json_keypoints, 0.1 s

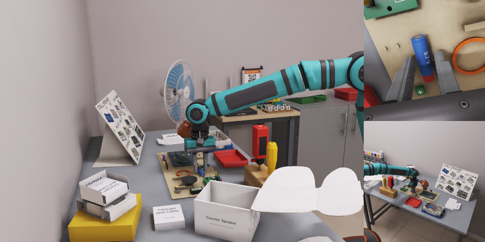R 658 -339 29, 0 0 -100, 100 -7 0, 28. Camera 998 720 515, -24 -94 -26, -96 26 -4
{"arm": {"points": [657.9, -338.7, 149.4, 633.9, -337.0, 29.4, 681.5, -340.2, 29.3]}}

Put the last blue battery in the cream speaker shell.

{"arm": {"points": [657.4, -338.2, 143.5, 633.5, -336.6, 23.5, 681.1, -339.8, 23.5]}}
